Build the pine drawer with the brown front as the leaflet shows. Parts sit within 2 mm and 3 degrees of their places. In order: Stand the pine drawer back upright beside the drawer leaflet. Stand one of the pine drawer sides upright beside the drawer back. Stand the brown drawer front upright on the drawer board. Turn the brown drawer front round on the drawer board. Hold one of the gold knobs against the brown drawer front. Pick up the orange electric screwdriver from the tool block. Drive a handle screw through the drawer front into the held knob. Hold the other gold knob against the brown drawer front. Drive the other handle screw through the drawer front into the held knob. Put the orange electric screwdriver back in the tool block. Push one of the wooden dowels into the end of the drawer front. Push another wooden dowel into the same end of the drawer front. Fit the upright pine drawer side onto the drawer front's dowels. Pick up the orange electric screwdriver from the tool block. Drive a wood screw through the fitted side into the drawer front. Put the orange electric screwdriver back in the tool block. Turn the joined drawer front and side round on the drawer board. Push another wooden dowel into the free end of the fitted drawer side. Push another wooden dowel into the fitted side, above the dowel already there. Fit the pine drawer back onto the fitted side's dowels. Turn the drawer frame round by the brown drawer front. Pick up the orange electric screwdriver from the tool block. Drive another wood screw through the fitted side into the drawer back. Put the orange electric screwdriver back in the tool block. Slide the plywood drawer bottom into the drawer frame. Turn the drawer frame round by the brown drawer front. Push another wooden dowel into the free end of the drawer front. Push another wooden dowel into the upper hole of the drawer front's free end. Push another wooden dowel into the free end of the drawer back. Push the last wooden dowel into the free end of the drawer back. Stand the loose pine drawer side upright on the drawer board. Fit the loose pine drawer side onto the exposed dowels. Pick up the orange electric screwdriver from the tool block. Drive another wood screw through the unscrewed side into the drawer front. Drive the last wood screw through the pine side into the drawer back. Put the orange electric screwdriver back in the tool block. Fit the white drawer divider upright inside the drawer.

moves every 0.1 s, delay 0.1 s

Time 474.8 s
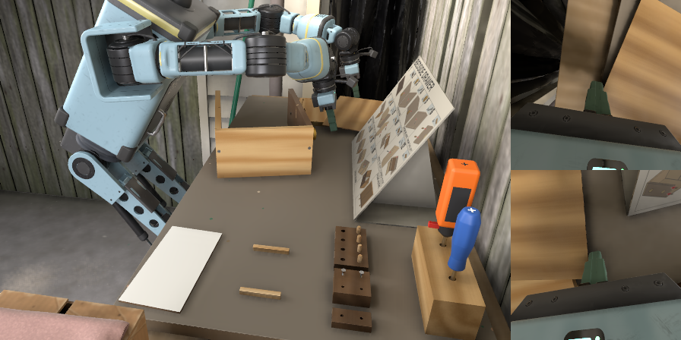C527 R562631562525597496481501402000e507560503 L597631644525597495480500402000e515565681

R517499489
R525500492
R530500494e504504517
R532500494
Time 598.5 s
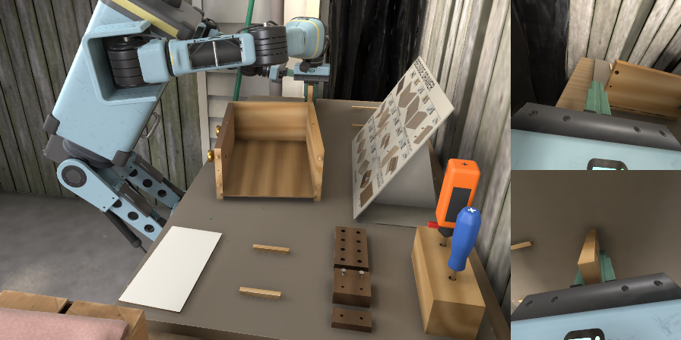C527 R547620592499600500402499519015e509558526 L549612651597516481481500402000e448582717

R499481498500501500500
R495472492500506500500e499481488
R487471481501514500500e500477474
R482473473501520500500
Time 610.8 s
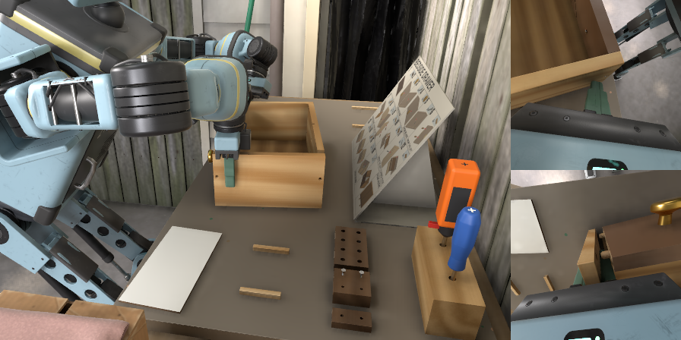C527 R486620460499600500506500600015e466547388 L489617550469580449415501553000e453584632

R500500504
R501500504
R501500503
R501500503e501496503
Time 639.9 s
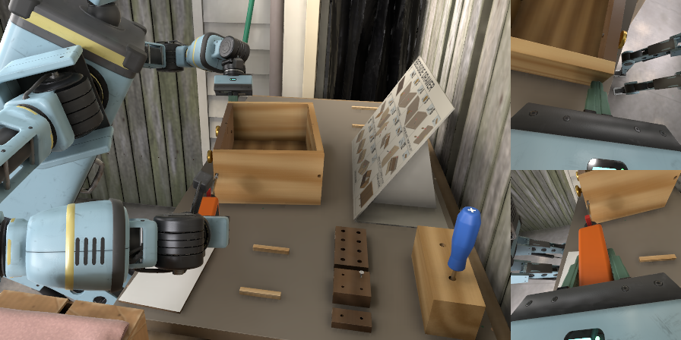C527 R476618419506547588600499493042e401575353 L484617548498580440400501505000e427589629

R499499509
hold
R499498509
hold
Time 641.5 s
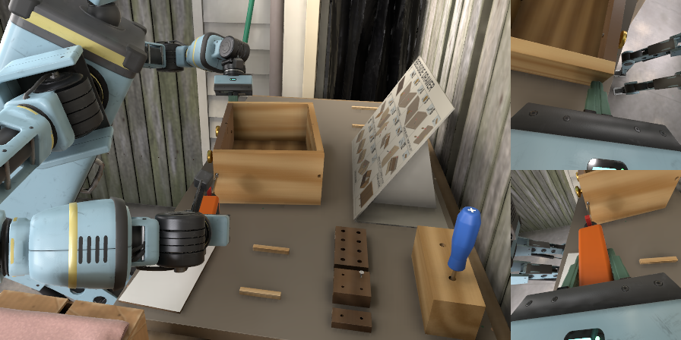C527 R477618420506547588600499493042e401575353 L484617548498580440400501505000e427589629

hold
hold
hold
hold
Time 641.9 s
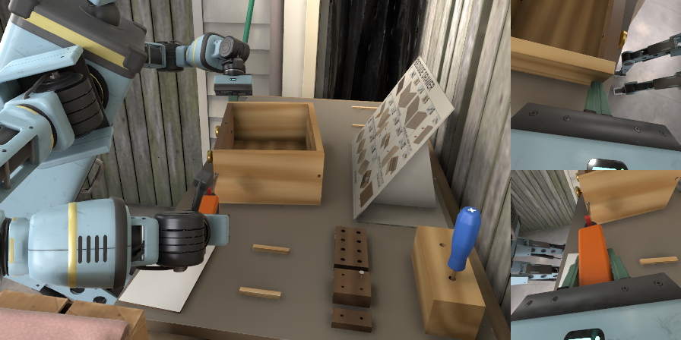C527 R477618421507547588600499493042e401575353 L484617548498580440400501505000e427589629

hold
hold
hold
hold
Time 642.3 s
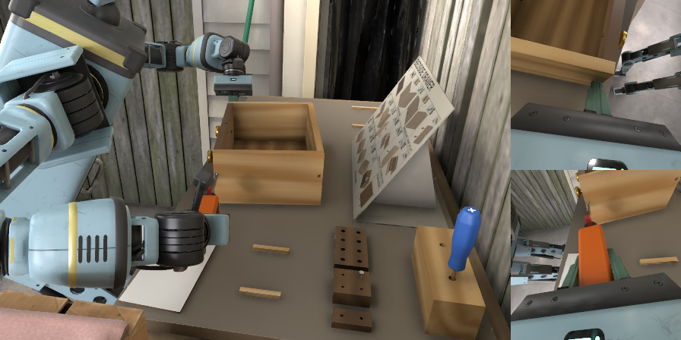C527 R477618421507547588600499493042e401575353 L484617548498580440400501505000e427589629

hold
hold
hold
R499499508
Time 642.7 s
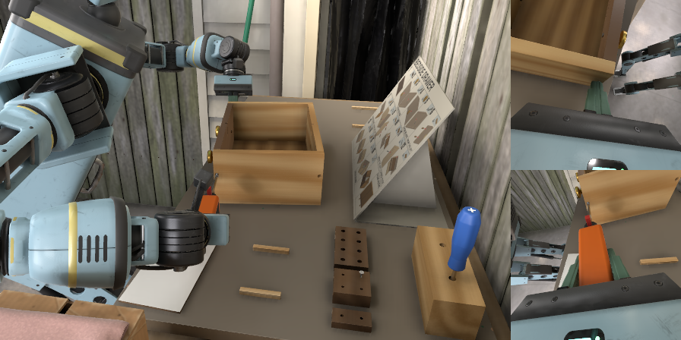C527 R477618421507547588600499493042e401575353 L484617548498580440400501505000e427589629

hold
hold
R498498509
hold
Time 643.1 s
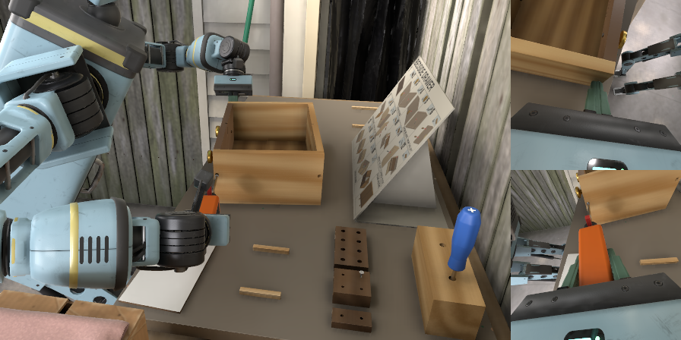C527 R477619421507547588600499493042e401575353 L484617548498580440400501505000e427589629

hold
hold
R499498509
hold
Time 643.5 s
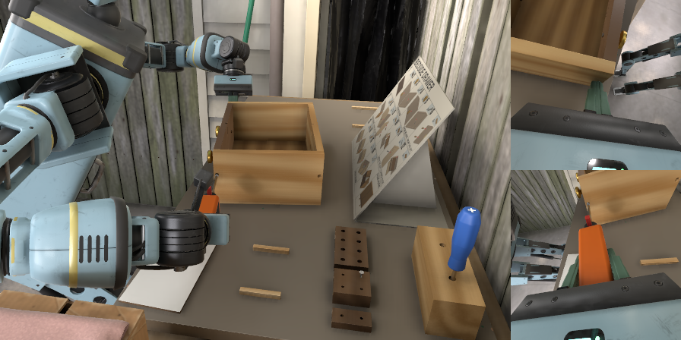C527 R477618421507547588600499493042e401575353 L484617548498580440400501505000e427589629

R498498510
hold
hold
hold
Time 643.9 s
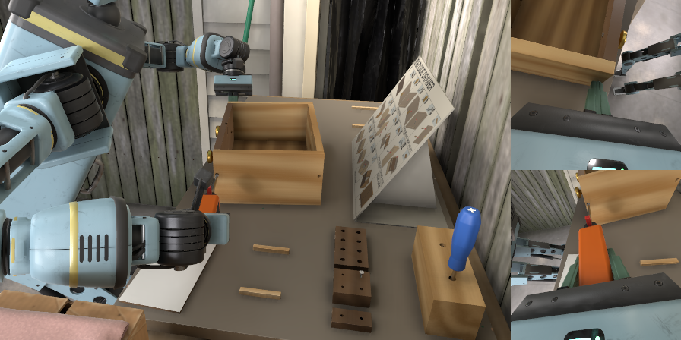C527 R477618421507547588600499493042e401575353 L484617548498580440400501505000e427589629

R499499510
hold
R498498510
R498498510
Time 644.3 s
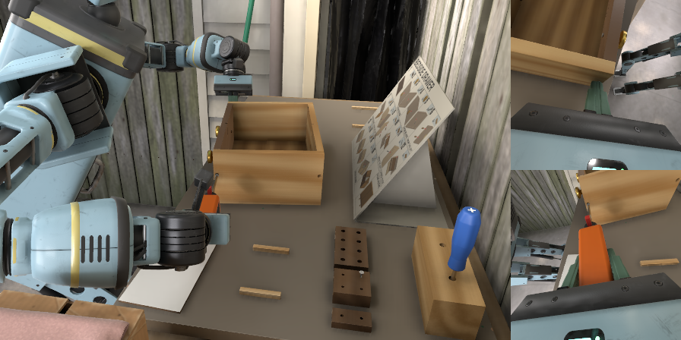C527 R477618421507547588600499493042e402575353 L484617548498580440400501505000e427589629

hold
R498499511
hold
hold
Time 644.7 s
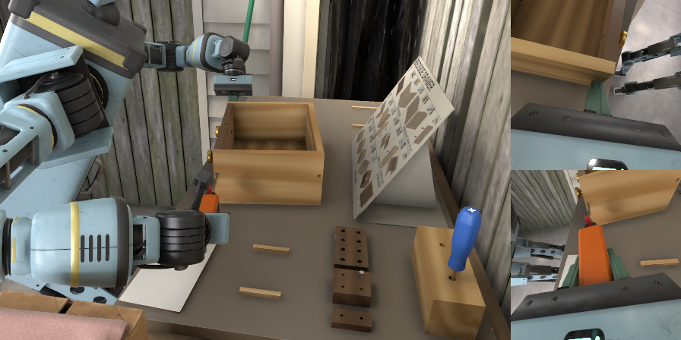C527 R477618422507547588600499493042e401575353 L484617548498580440400501505000e427589629

R499498511
hold
hold
R498499511
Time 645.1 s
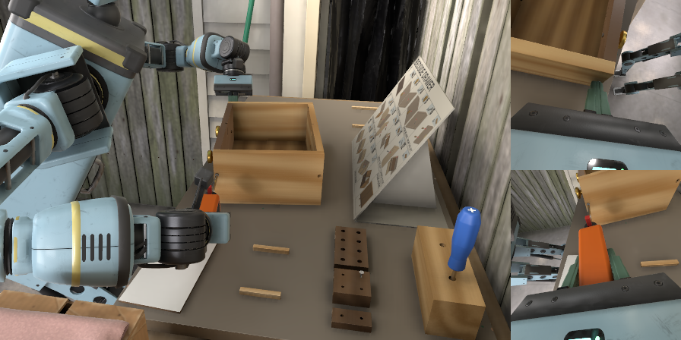C527 R477618422507547588600499493042e402575353 L484617548498580440400501505000e427589629

hold
R498498511
R498498511
hold
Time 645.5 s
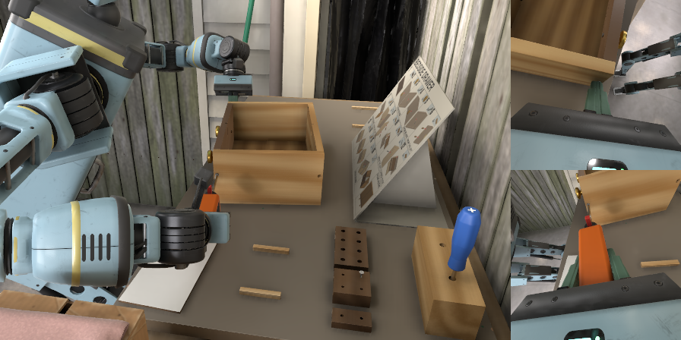C527 R477618422507547588600499493042e402575353 L484617548498580440400501505000e427589629

R498499512
hold
hold
hold
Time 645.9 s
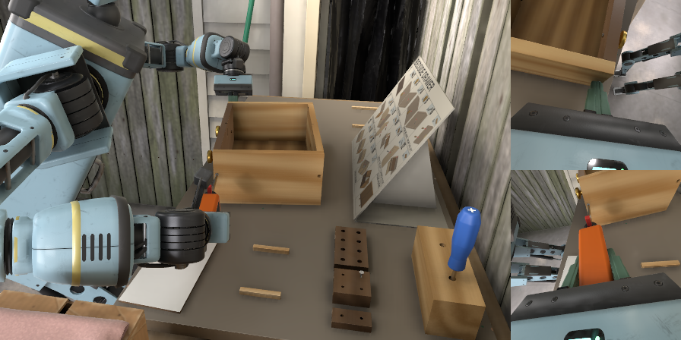C527 R477618422507547588600499493042e402575353 L484617548498580440400501505000e427589629

hold
hold
hold
hold
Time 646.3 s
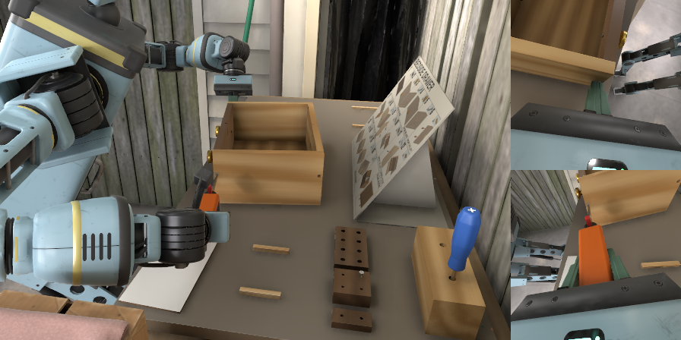C527 R477618423507547588600499493042e402575353 L484617548498580440400501505000e427589629

hold
hold
hold
hold
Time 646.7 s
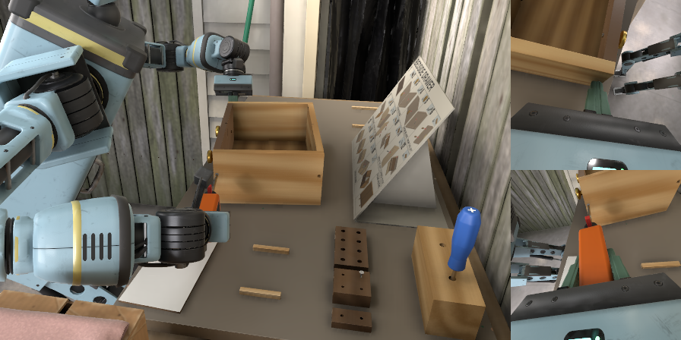C527 R477618423507547588600499493042e402575353 L484617548498580440400501505000e427589629

R498498508
hold
hold
hold
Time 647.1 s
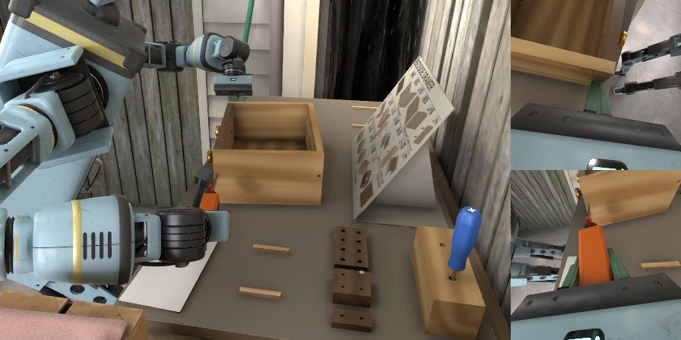C527 R477618423507547588600499493042e402575353 L484617548498580440400501505000e427589629

hold
hold
hold
hold
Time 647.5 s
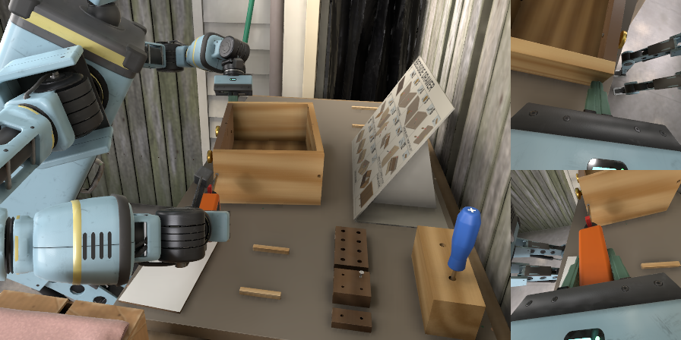C527 R477618423507547588600499493042e402575353 L484617548498580440400501505000e427589629

R499499508
hold
R498499509
hold
